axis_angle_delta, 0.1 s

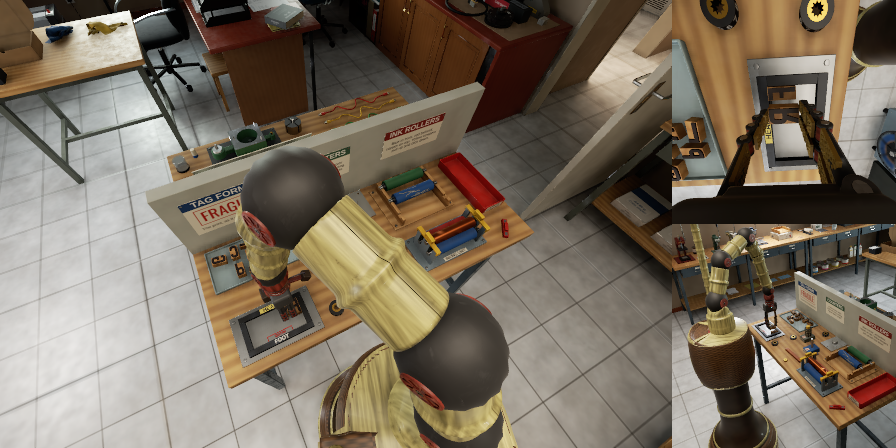R 344 318 70, -1 0 -100, -94 -35 1, 49. Base. Camera 45 191 1000, 53 -5 -85, -9 -100 0

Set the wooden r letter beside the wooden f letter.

position: 0.0 0.0 -0.6; rotation: -0.11 0.09 0.99 0.5; gripper: 4.3
base: 0.0 0.0 0.0
